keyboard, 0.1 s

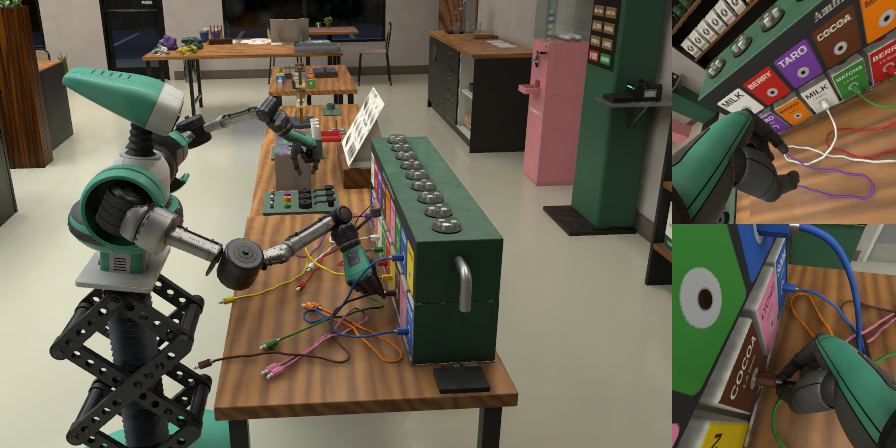R 107 814 1631, 54 83 14, -6 21 -98, 0, tips 12 44 123, 15 59 127, 6 45 63, -10 43 56, -22 41 51. L -101 612 2065, 1 100 -1, -98 1 -22, 13, tips 15 -27 124, 15 -67 125, 7 -43 74, -10 -41 66, -21 -39 60. Base. Camera 875, -1 36 93, 100 2 0

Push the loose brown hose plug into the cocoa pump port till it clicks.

R> a1 s1 B 1 0 0.0
